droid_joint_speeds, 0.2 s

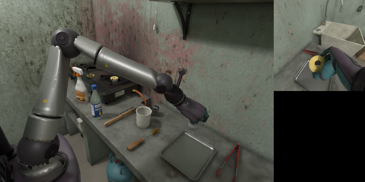R joints -31 33 -66 99 41 22 36, 613 -208 249, 53 14 -84, 25 -97 0, 38, tips 17 10 124, 14 80 125, 6 45 63, -10 43 56, -22 42 51. Torso joints 547. Base. Camera 94 -453 636, 55 69 -47, 79 -61 3

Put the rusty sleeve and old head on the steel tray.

[0.25, 0.48, 0.36, -0.17, 0.20, -0.18, 0.12, 0.76, 0.000, 0.000, 0.000, 0.000, 0.000, 0.000, 0.000, 0.000, 0.000, 0.000, 0.000, 0.000, 0.000, 0.000, 0.000, 0.000, 0.000, -0.003, 0.00]
